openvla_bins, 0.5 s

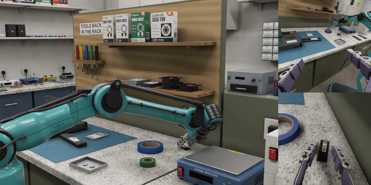R 203 225 1412, -28 54 79, 92 -8 38, 42. L -694 73 1306, 94 29 20, 26 -22 -94, 116. Camera 471, -1 -99 -16

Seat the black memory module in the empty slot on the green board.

128 128 128 128 128 128 93 128 128 128 128 128 128 255
